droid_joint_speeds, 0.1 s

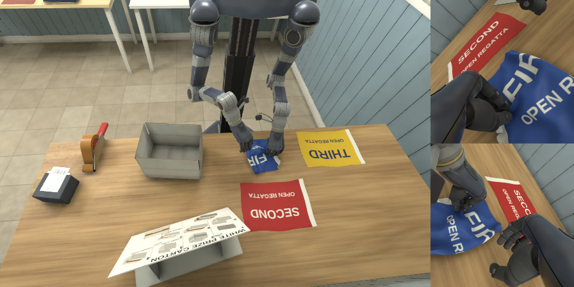R joints 23 18 -46 107 22 -82 -11, 443 -40 912, 0 0 -100, 75 66 0, 33, tips 15 23 124, 21 71 125, 4 71 125, -13 71 121, -28 73 109. L joints 47 -5 -58 103 -5 -63 1, 443 110 817, 1 0 -100, -99 16 -1, 0, tips 15 -37 126, 21 -51 126, 4 -48 126, -12 -46 121, -28 -49 109. Torso joints 630. Base. Camera 973 -227 1745, -54 6 -84, 5 100 3

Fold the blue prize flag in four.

[-0.18, -0.05, -0.06, -0.18, -0.22, 0.25, 0.25, 0.64, 0.000, 0.000, 0.000, 0.000, 0.000, 0.000, 0.000, 0.000, 0.000, 0.000, 0.000, 0.000, 0.000, 0.000, 0.000, 0.00, 0.13, 0.09, -0.02, 0.46, -0.12, -0.61, 0.99, 0.000, 0.000, 0.000, 0.000, 0.000, 0.000, 0.000, 0.000, 0.000, 0.000, 0.000, 0.000, 0.000, 0.000, 0.000, 0.000, 0.000, 0.000, 0.00]
